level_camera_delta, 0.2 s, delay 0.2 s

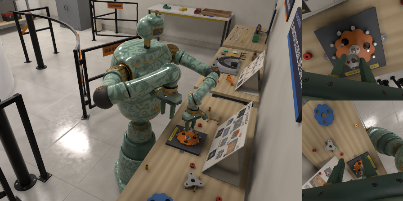R 97 620 849, 0 100 -1, -72 1 69, 42. L 263 873 1054, 0 100 0, -85 0 -52, 35. Base. Camera 968, 2 54 84, 100 -4 0

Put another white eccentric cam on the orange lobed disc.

R500500500500500500500 L501507501500499500465 B500500500
